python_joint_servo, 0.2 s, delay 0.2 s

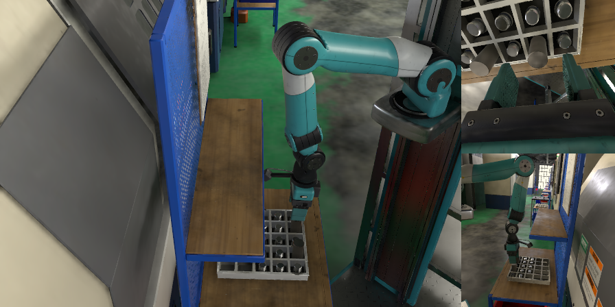R joints 27 67 130 2 -22 18, 492 -243 106, 6 -6 -100, -70 -71 0, 60. Torso joints 748. Camera 1301 383 1101, -52 -58 -62, -74 68 -1
arm.servo_j([0.476, 1.170, 2.263, 0.029, -0.376, 0.315])
arm.gripper.move(0.060)
torso.move(0.748)

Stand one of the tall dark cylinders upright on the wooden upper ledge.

arm.servo_j([0.475, 1.223, 2.227, 0.028, -0.392, 0.315])
